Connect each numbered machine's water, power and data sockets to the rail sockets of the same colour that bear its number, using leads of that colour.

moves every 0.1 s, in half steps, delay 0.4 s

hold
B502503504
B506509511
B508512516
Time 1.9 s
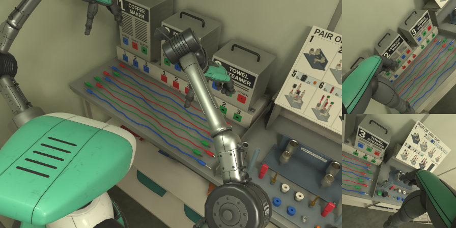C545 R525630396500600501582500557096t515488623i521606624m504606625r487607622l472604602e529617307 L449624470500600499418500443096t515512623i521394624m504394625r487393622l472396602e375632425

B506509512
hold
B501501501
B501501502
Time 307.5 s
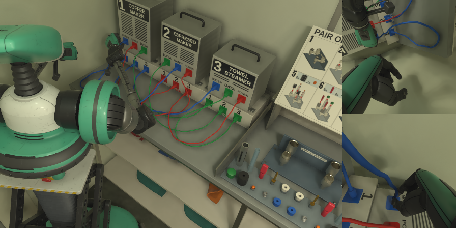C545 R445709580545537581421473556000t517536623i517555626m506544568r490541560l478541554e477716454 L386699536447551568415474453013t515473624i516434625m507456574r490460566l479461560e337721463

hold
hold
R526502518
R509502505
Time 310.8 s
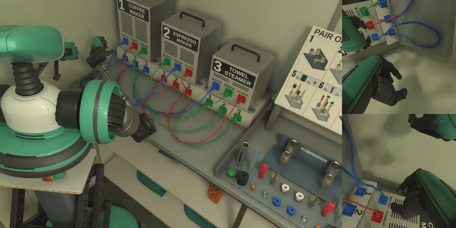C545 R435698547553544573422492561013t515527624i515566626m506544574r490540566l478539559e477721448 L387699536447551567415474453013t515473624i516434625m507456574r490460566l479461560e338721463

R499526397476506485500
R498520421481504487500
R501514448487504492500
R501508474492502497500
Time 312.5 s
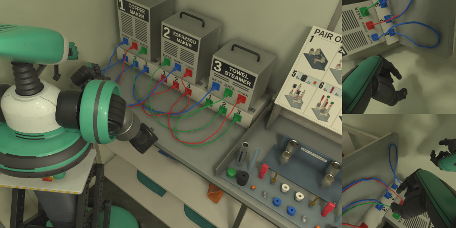C545 R435707509566551555427525563013t515527624i515566626m506544574r490540566l478539559e479725438 L387699536447551567415474453013t515473624i516434625m507456574r490460566l479461560e338721463

hold
R499500499
hold
hold
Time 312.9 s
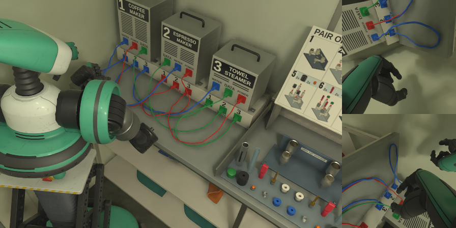C545 R435707509566551555427526563013t515527624i515566626m506544574r490540566l478539559e479725438 L387699536447551567415474453013t515473624i516434625m507456574r490460566l479461560e338721463

hold
hold
hold
hold
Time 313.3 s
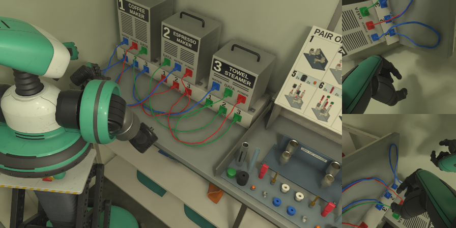C545 R435707509566551555427526563013t515527624i515566626m506544574r490540566l478539559e478725438 L387699536447551567415474453013t515473624i516434625m507456574r490460566l479461560e338721463

hold
hold
hold
hold
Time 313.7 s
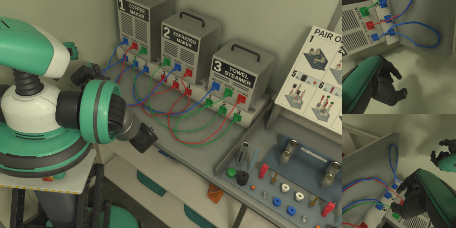C545 R435707509566551555427526563013t515527624i515566626m506544574r490540566l478539559e478725438 L387699536447551567415474453013t515473624i516434625m507456574r490460566l479461560e338721463

hold
hold
hold
hold
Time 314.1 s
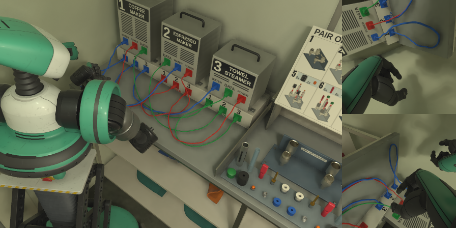C545 R435707509566551555427526563013t515527624i515566626m506544574r490540566l478539559e478725438 L387699536447551567415474453013t515473624i516434625m507456574r490460566l479461560e338721463

done
